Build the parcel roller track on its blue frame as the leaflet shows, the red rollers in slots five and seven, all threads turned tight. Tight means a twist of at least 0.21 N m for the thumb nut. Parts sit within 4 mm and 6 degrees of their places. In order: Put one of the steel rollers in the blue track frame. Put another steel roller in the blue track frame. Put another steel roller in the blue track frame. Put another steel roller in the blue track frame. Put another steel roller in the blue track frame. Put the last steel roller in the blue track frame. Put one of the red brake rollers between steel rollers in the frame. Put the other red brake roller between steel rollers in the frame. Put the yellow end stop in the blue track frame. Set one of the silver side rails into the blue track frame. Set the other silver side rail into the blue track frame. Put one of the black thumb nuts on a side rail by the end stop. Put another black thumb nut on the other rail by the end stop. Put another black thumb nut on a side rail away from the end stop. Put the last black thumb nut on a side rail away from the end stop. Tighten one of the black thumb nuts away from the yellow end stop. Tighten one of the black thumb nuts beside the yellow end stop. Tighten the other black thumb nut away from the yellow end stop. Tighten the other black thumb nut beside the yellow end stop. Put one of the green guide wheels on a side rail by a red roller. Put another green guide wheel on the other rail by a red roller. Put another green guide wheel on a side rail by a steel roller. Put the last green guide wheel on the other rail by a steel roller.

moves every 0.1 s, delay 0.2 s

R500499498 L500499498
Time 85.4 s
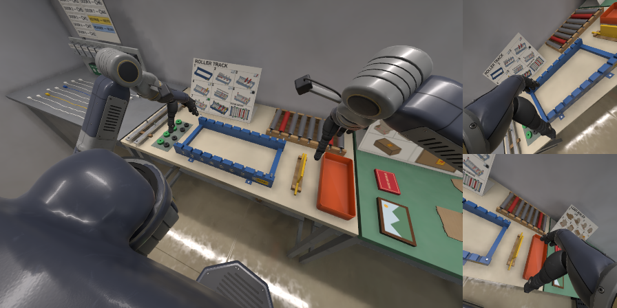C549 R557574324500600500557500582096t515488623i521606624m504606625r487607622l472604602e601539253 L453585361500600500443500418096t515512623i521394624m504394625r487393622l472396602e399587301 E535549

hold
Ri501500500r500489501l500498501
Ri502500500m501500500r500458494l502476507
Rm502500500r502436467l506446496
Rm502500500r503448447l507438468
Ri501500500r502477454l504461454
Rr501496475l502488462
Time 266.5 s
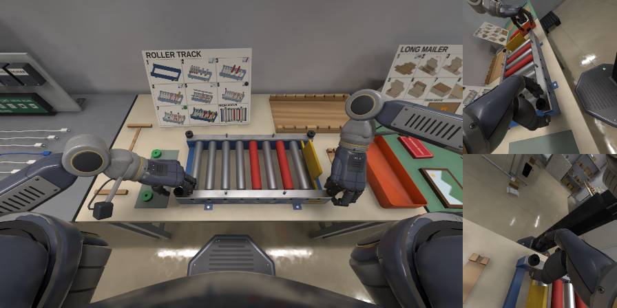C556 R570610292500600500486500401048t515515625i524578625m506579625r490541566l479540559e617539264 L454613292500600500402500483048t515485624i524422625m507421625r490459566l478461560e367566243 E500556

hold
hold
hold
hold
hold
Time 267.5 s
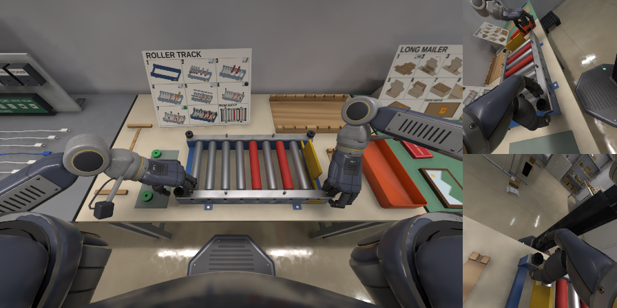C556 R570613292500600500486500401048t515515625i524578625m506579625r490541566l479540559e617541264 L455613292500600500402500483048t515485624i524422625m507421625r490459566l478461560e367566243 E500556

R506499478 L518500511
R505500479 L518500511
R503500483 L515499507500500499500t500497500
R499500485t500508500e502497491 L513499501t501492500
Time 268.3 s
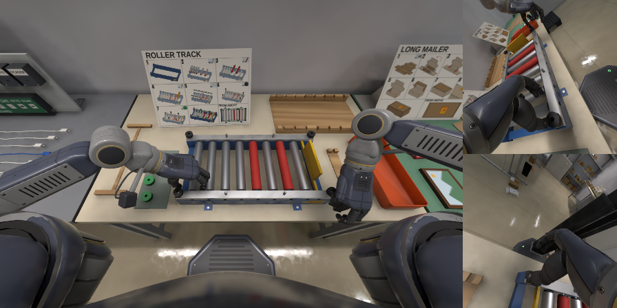C556 R571613281501600500485500401052t522511624i524578625m506579625r490541566l479540559e619540254 L464613296500600500401500483050t510487624i524422625m507421625r490459566l478461560e369566258 E500556

R486499505t490503500e497502515 L497500486t509499501
R489500509t492497500e497501515 L492501489t506504501
R494500512t496495500 L489501493t502505501
R501500512t499493501 L488500497t500507501
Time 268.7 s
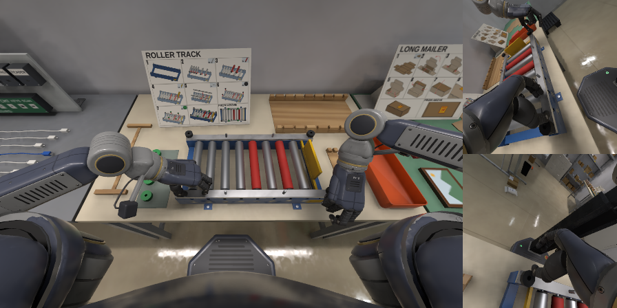C556 R566613282500600500486500401039t513525623i524578625m506579625r490541566l479540559e618540258 L465612291500600500401500483040t518477624i524422625m507421625r490459566l478461560e369565259 E500556

R506500511t501492501 L488500500t497508500e497499483
R509500508t504491501 L489500505t495508500e498497490
R512501504t506491501 L491500509t494508500
R514500499t509493501 L496500513t492507500
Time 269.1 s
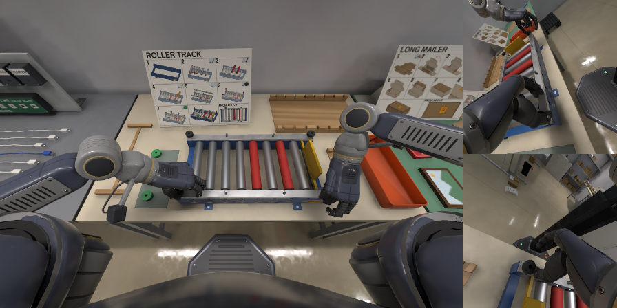C556 R567613287500600500486500401043t507520623i524578625m506579625r490541566l479540559e618541263 L461613290501600500402500483044t522481624i524422625m507421625r490459566l478461560e368566251 E500556

R513500494t512497501 L502500513t490503500
R510500489t512502501 L508499510t490499500
R506500486t510506501 L511499507t493495500
R501500485t506509500 L513499502t496492500
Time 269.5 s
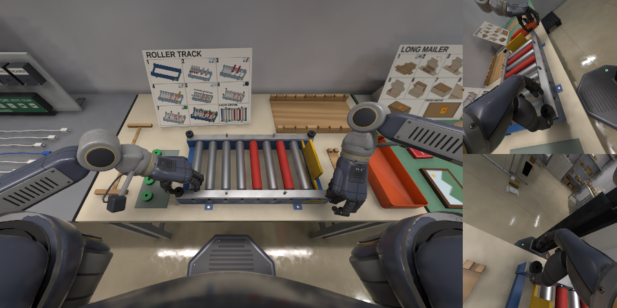C556 R572613286500600500486500401057t513507624i524578625m506579625r490541566l479540559e619541259 L460613295500600499402500483056t516493624i524422625m507421625r490459566l478461560e368565252 E500556

R496500486t502511500e501495494 L513499497t500490500
R491500489t499512500e500497500 L511499492t503490500
R488499493t496511500e499501506 L508499489t507490500
R486499498t494508500e498502511 L504500486t509492500
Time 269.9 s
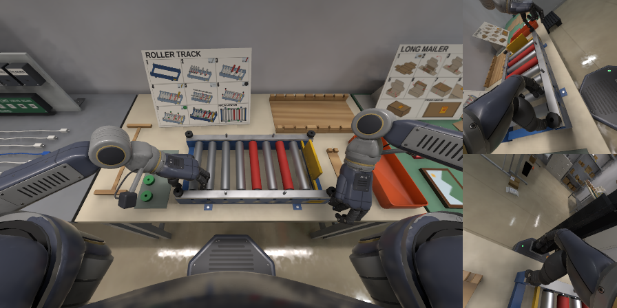C556 R571613281500600500486500401052t524511625i524578625m506579625r490541566l479540559e619540255 L464613296500600500401500483052t506489624i524422625m507421625r490459566l478461560e369565258 E500556

R487500503t492503500 L498500485t511496500
R489500508t490498500 L492501488t511502501
R493500512t488494500 L488501491t508506501
R499501514t488488500 L487501496t505509502
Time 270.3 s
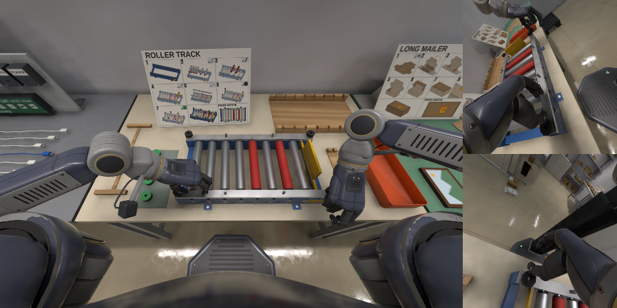C556 R567613281500600500486500401037t523526624i524578625m506579625r490541566l479540559e618540258 L465612291500600500401500483038t513475623i524422625m507421625r490459566l478461560e369565259 E500556

R504501514t491484501 L487501501t501511501
R509501510t497481501 L490501506t498510501e499498491
R513501505t502483501 L493500510t496508500
R514501499t506488501 L497500512t494506500
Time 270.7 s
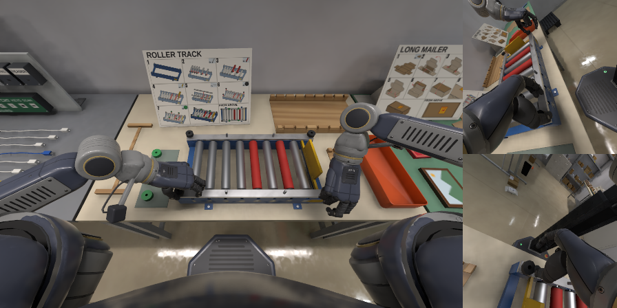C556 R567613287500600500486500401042t507522623i524578625m506579625r490541566l479540559e618541263 L461613290501600500401500483045t522482624i524422625m507421625r490459566l478461560e368566251 E500556

R512500494t508494501 L502500512t492502500
R508500490t507500501e503495487 L507499510t491498500
R504500487t507505501 L510499507t492494500
R499500487t505508501 L513499503t494490500
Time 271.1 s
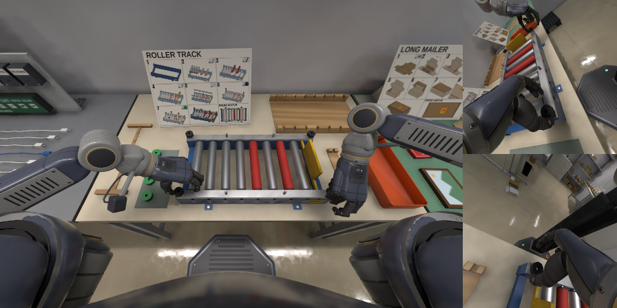C556 R572613286500600500486500401058t511505624i524578625m506579625r490541566l479540559e619542259 L460613295500600499402500483057t519494624i524422625m507421625r490459566l478461560e368565252 E500556

R495500487t503512501 L514499498t498488500
R491500489t500515501 L512499492t501487500
R488499492t496517500 L509499487t505489500
R486499497t493515499 L504499485t508492500
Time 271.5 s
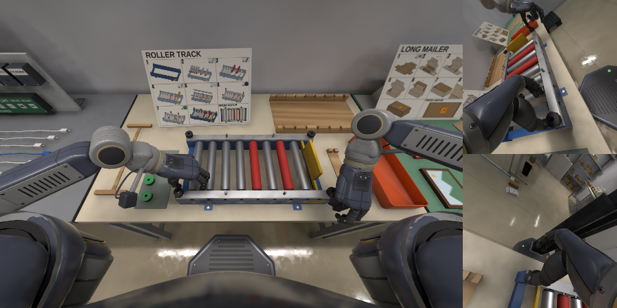C556 R571613281501600500486500401060t523503624i524578625m506579625r490541566l479540559e619540255 L464613296500600500401500483052t507489624i524422625m507421625r490459566l478461560e369565258 E500556

R485499503t491512499 L498500485t510497500e497496491
R487500509t489505499 L492501488t509502501
R492500512t488499500e497500514 L488501492t507505501
R499500513t489493500e496499512 L487501497t503508501
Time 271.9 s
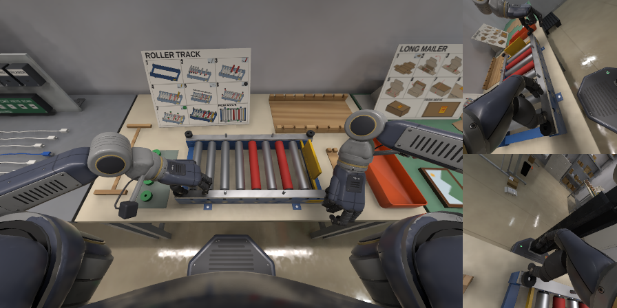C556 R567613281500600500485500401038t521526623i524578625m506579625r490541566l479540559e618541258 L465613291500600500401500483039t514476623i524422625m507421625r490459566l478461560e369564259 E500556

R504501513t492489501e498500507 L487501501t501510501
R508501510t498485502 L489500506t497511501
R512501506t502485502 L492500510t495510501
R514501501t506486502 L497500512t492509501
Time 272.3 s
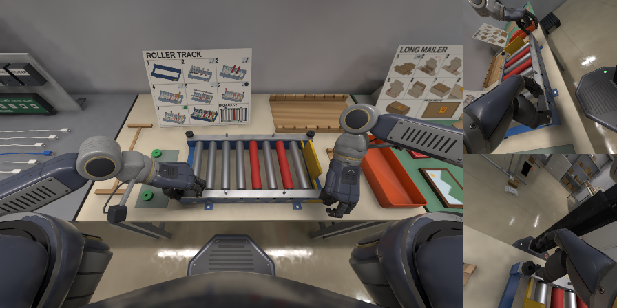C556 R567613286500600500486500401037t506526622i524578625m506579625r490541566l479540559e618541263 L461613290500600500402500483043t522480624i524422625m507421625r490459566l478461560e368564251 E500556

R513501495t510491501 L502500513t491505500
R510500490t514497501 L507500511t491500500
R506500487t514503501 L511499507t492496499
R500500486t512509501 L513499501t496493499
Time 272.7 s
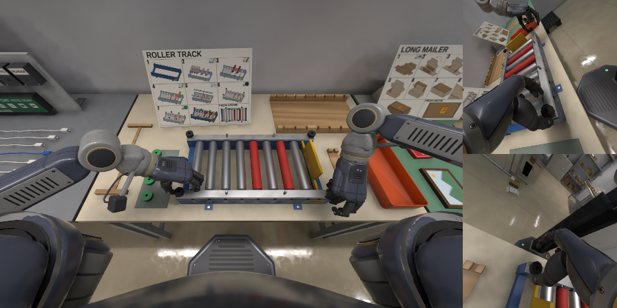C556 R572613286500600500486500401058t507505623i524578625m506579625r490541566l479540559e619541259 L460613295500600499402500483056t517493625i524422625m507421625r490459566l478461560e368565252 E500556

R495500486t507512501e501498495 L513499496t499491499
R491499489t502514500e499497501 L511499492t502490500
R488499493t498514500e498499507 L509499489t506490500
R487500498t495511500 L504499486t510491501
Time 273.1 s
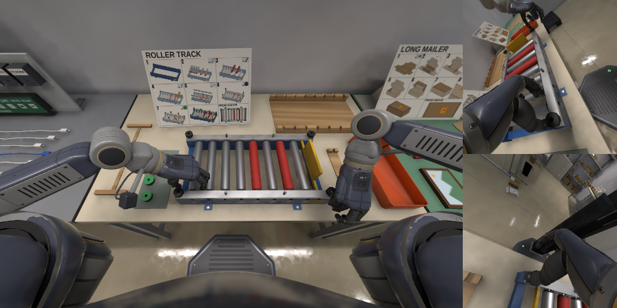C556 R571613281500600500486500401056t524507625i524578625m506579625r490541566l479540559e619541255 L464614296500600500401500483053t506490623i524422625m507421625r490459566l478461560e369565258 E500556

R487500504t493506500 L498500484t512495501
R489500509t491501500 L492501487t511501501
R492500512t489496500 L488501491t509506501
R497501514t487490501 L487501496t505508501e497497482
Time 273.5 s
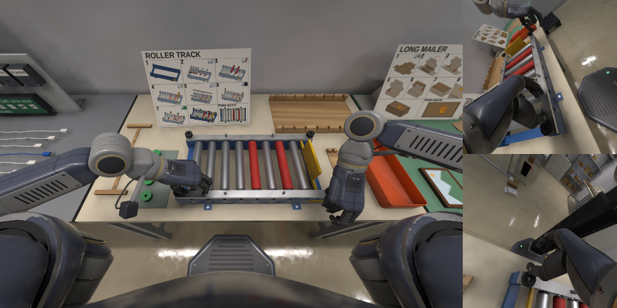C556 R567613281500600500486500401038t525526624i524578625m506579625r490541566l479540559e618541258 L465613291500600500401500483039t513476623i524422625m507421625r490459566l478461560e368565258 E500556

R503501515t488485501 L487501501t502510501
R509501512t492480502 L489501506t498508501
R513502508t498478502 L493500510t496507501
R514502501t504481502e502497492 L498499512t494505500
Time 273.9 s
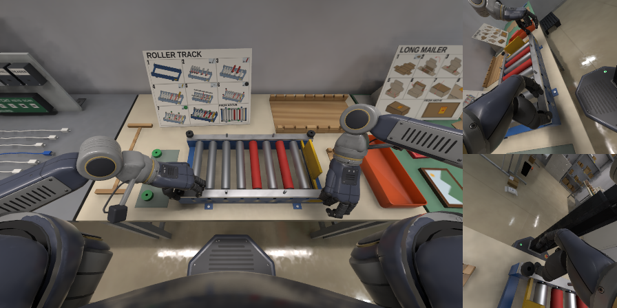C556 R567613286500600500486500401034t508529622i524578625m506579625r490541566l479540559e618542263 L461613291500600500402500483046t522483624i524422625m507421625r490459566l478461560e368564251 E500556

R513501495t508488501e501495491 L503500512t493502500
R509500491t511495501 L508500509t492498500
R505500488t511501501 L511499506t493494500
R500500486t510507501 L513499502t495490500
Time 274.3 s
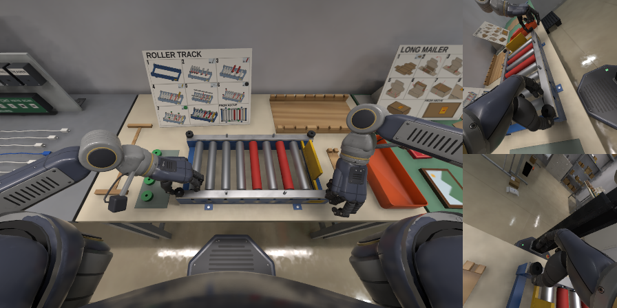C556 R572614286500600500486500401059t507504623i524578625m506579625r490541566l479540559e619541259 L460614295500600499402500483057t519493625i524422625m507421625r490459566l478461560e368565252 E500556

R496500486t507511501 L514499497t498488499
R492500489t502515501 L512499491t501488499
R488500493t498517500 L509499487t505489500
R485499498t495517500 L503500485t508492500
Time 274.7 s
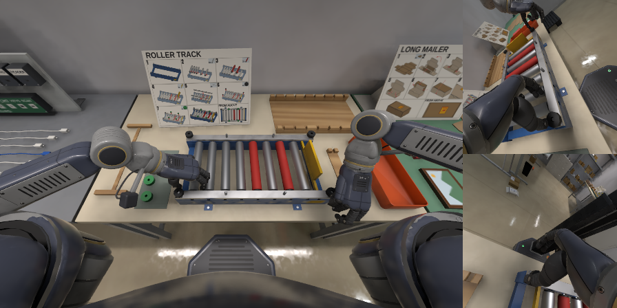C556 R572614281501600500486500401061t522502624i524578625m506579625r490541566l479540559e619541255 L464614296500600500401500483052t508489624i524422625m507421625r490459566l478461560e369564258 E500556

R485499503t490513499 L498501485t509497501e498497492
R487499508t487508499e497500515 L492501488t508502501
R492500512t486500500e496500515 L488500492t505505501
R498501514t489493501e497502512 L487501497t502507501
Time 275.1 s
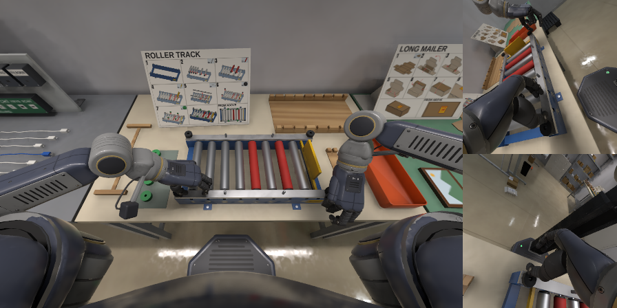C556 R567614281500600500485500401039t524525623i524578625m506579625r490541566l479540559e618542258 L465613291500600500401500483039t515476623i524422625m507421625r490459566l478461560e368564258 E500556

R503501513t492489501e498501507 L487501501t500510501
R508501511t495483502 L489501506t496512501
R511501508t500479503 L492500509t494511500
R509502507t503474503 L496500508t493509500
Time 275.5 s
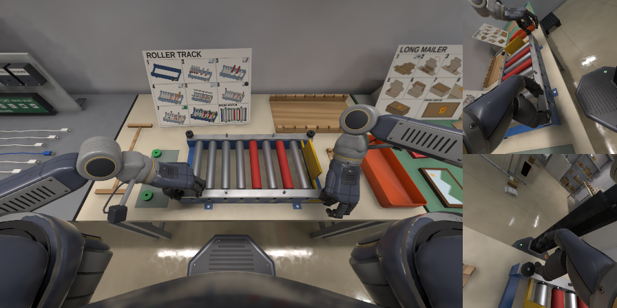C556 R567613286500600499486499401030t509533621i524578625m506579625r490541566l479540559e618541263 L461613290500600500402500483042t521479624i524422625m507421625r490459566l478461560e368564251 E500556

Rt506471503 Lt492505500
R506502506t508468503 Lt495500500
R506502506t511465503 Lt499496500
Rt514463503 Lt501495500
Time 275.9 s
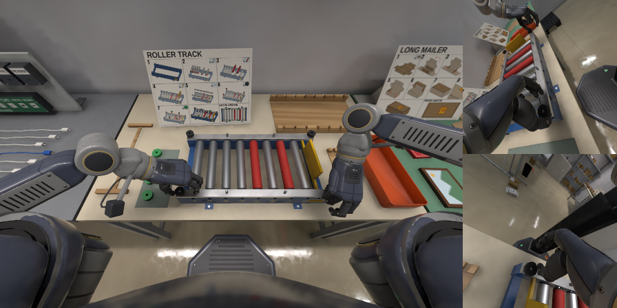C556 R569613286499600499487499401032t504531620i524578625m506579625r490541566l479540559e619541262 L459613293501600500402501483053t514490624i524422625m507421625r490459566l478461560e368564250 E500556

Rt517463502 Lt502495500
Rt520463500 L503500502t502495500
Rt523464499 L505500503t502495500
Rt524471497
